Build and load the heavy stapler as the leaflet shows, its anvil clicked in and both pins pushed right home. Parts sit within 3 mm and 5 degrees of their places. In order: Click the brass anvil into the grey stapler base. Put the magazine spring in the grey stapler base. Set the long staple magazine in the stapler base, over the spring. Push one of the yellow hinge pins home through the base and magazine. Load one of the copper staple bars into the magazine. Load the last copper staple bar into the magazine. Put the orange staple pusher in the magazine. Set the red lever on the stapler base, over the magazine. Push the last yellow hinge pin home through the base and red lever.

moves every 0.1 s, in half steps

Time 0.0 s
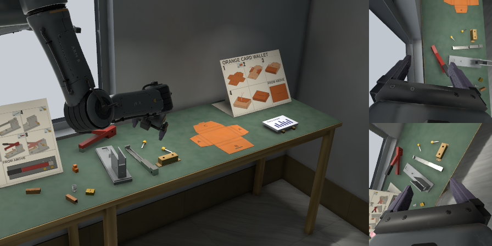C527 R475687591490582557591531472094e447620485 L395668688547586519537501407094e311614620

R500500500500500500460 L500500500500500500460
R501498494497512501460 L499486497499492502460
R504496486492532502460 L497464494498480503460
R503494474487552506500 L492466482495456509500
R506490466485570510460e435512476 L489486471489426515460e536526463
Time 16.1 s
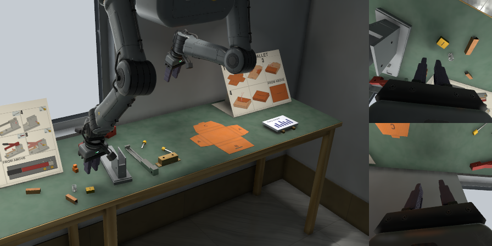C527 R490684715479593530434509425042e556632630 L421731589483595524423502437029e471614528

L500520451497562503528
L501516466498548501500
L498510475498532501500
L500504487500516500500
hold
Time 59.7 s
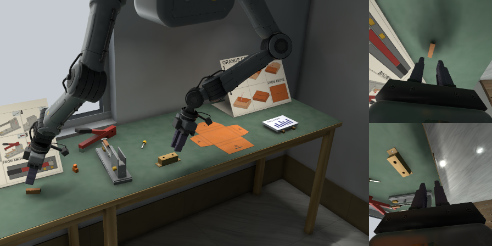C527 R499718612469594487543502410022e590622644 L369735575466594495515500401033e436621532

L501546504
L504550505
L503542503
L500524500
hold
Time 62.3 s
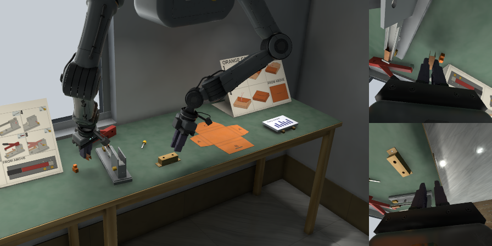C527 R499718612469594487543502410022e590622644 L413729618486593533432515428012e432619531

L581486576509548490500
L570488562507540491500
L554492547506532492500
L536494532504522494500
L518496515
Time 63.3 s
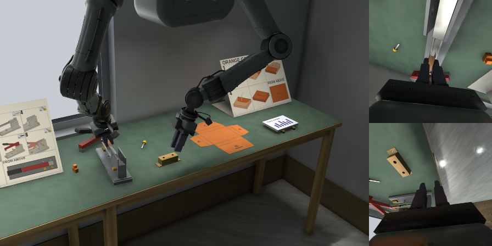C527 R499718612469594487543502410022e590622644 L431726634507591541413526458012e429624539

L501522502
L501520502502500499500
L497516499
hold
L497502499
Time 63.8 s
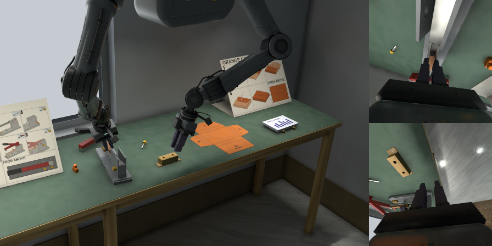C527 R499718612469594487543502410022e590622644 L431731634507591541413526459012e430625541

L497502499499500503500
L497502499498500505500
L499502503494500513500
L501502504490500520500
L503504503489498523500
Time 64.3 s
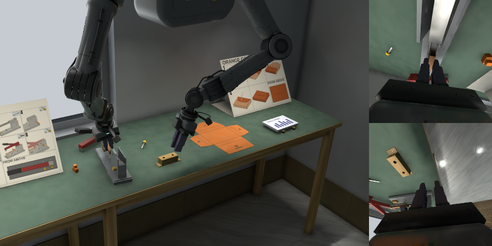C527 R499718612469594487543502410022e590622644 L431732634499593537411516458012e431626542

L503506503489498523500
L503506503491500518500
L503504501494500513500
L500502500
hold
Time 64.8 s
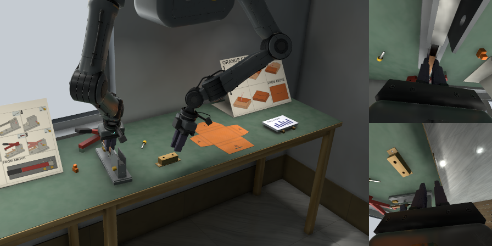C527 R499718612469594487543502410022e590622644 L431733635485594531410500456012e434628545

hold
L500500500500500500516
hold
hold
hold
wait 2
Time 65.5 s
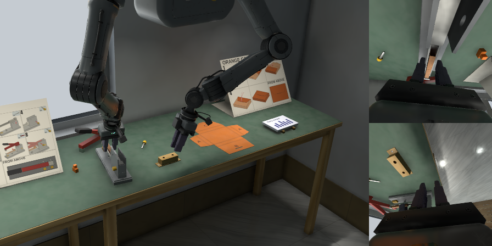C527 R499718612469594487543502410022e590622644 L431733635485594531410500456028e434628545

L497488499
L492466496500498500500
L470464481497492499500e480482473
L437482458495482498500
L413502444492478496500
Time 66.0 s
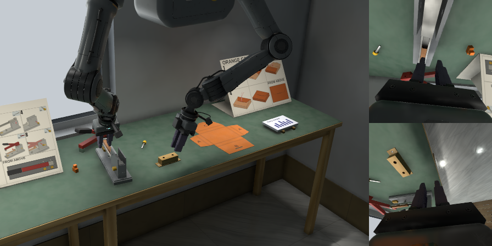C527 R499718612469594487543502410022e590622644 L424727630484595528413500450028e431625539

L409516440492476494500
L415520445494476496500
L427518453494478496500
L443516463496484495500
L459512472497488497500
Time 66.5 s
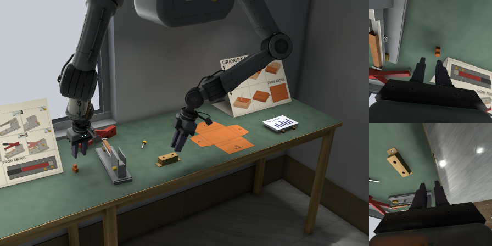C527 R499718612469594487543502410022e590622644 L403731617484597519425500434028e429623537

L474506481497492499500
hold
hold
hold
L501526502
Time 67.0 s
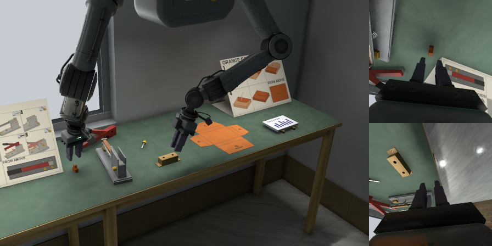C527 R499718612469594487543502410022e590622644 L400732614484597518427500431028e429623537

L501550502
L503552503
L503542501
L502524499
hold
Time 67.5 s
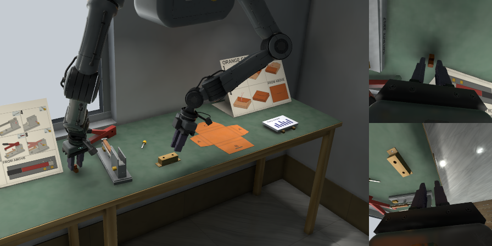C527 R499718612469594487543502410022e590622644 L400743615484597518427500431028e430627543

hold
hold
L498500501500500500481
hold
hold
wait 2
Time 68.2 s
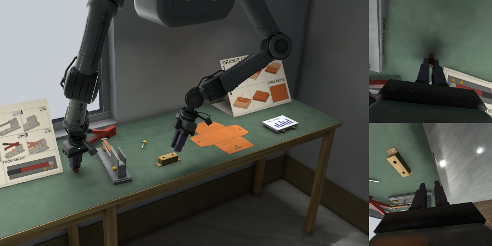C527 R499718612469594487543502410022e590622644 L400744614484597518427500431012e430627544

hold
L502486499
L503460501501500502496e493482475
L519440506504504499500e493474462
L550432515508512493500
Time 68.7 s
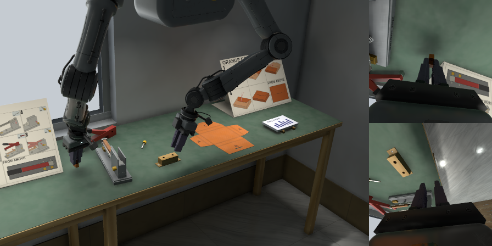C527 R499718612469594487543502410022e590622644 L402736615484597519427501432012e429623539

L583442524511520488500
L604462532513528483500
L607480533512528481500
L595488529511526482500
L577492522507520485500
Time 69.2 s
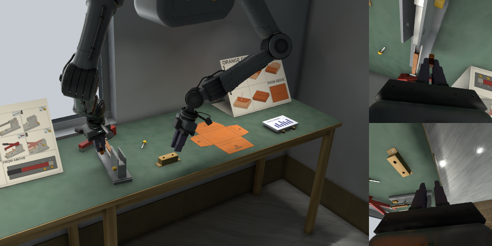C527 R499718612469594487543502410022e590622644 L427726623504595531415519451012e431621533

L556494514506514487500
L533496510504510492500
L512498504
L503500501
hold
hold
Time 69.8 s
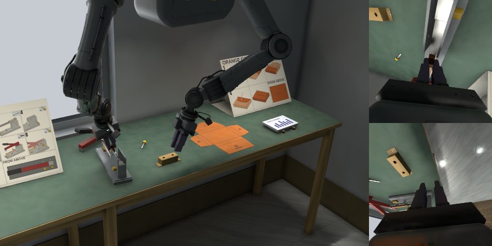C527 R499718612469594487543502410022e590622644 L435725625512594533412525459012e432621534

L498512501499500498500
L499524503
L499522503
L500524500
L501524496
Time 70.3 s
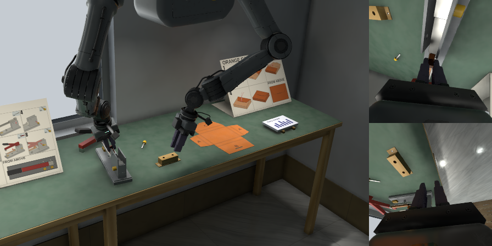C527 R499718613469594487543502410022e590622644 L435728626513594533413527459013e432623536

L499518492
L499514490497500503500
L499514490496500506500
L500516489492500513500
L503516490489500523500
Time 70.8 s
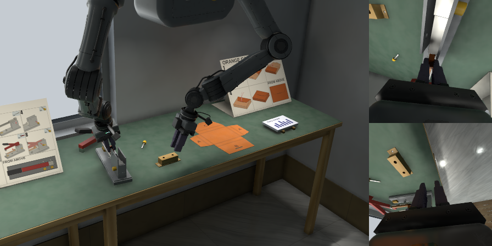C527 R499718613469594487543502410022e590622644 L435728626509595531412522458012e433623537

L506518492486500526500
L507518491485500524500
L507518491489500518500
L507518489494500513500
hold
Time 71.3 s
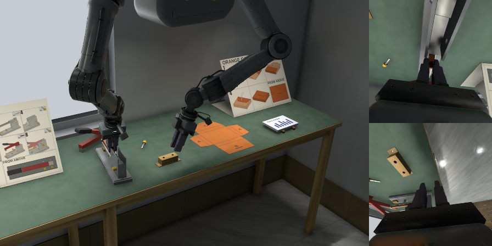C527 R499718613469594487543502410022e590622644 L435729627490597523410501457012e435625539

hold
L506516487
hold
L506512487
L506494487498500494500
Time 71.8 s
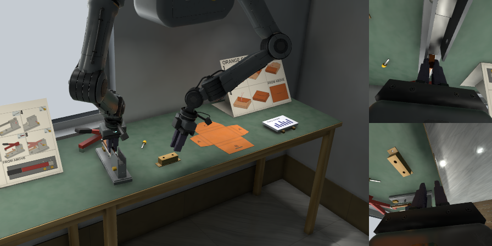C527 R499718613469594487543502410022e590622644 L435730627489597523410500457012e435626540

L504478488502500489500
L498476494508500480500
L494484500512500475500
L496490499512500475500
L499494496510500480500
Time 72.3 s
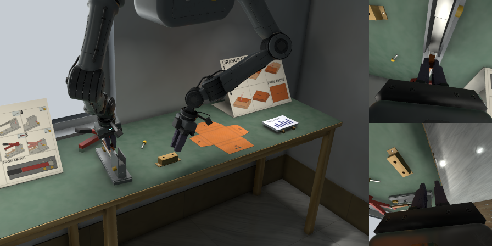C527 R499718612469594487543502410022e590622644 L435725625507595530411520458012e435622535

L499498498506500487500
hold
hold
hold
L495474498501500502500e489488487
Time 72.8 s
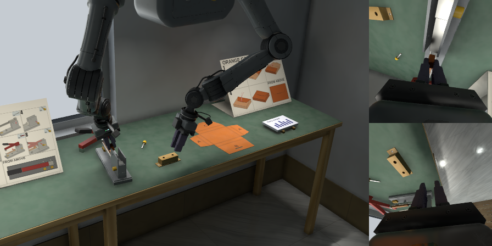C527 R499718612469594487543502410022e590622644 L435725625512594532413526458012e434622535

L486452490502498506500e485474469
L455462467509494520500
L426484445517492536500
L412510435521492543500
L411534438524494545500
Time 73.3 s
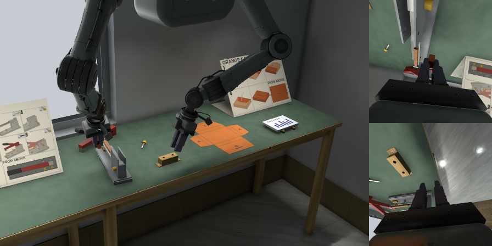C527 R499718612469594487543502410022e590622644 L421719615490590543411511456012e432611522

L425562450526496540500
L447582463528500533500
L470586481527502522500
L489578493523502511500
L498560501517502505500
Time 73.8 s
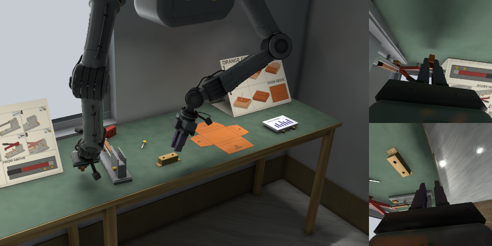C527 R499718612469594487543502410022e590622644 L409738607469571563410499456012e440620531

L501540502510502503500
L500522500505502502500
hold
hold
L500500500500500500500
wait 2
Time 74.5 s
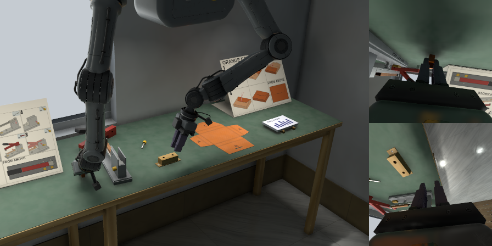C527 R499718612469594487543502410022e590622644 L409744607469567567409500458012e441625537

hold
L500500500500500500521
hold
hold
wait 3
L500498500
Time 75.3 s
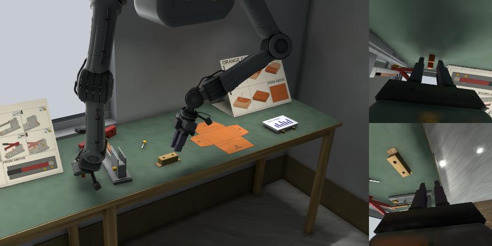C527 R499718612469594487543502410022e590622644 L409744607469567567409500458033e441625537

L500480500495500498500
L497458499490500495500
L497454497472500486500
L500464500452500477500
L501476502447500476500
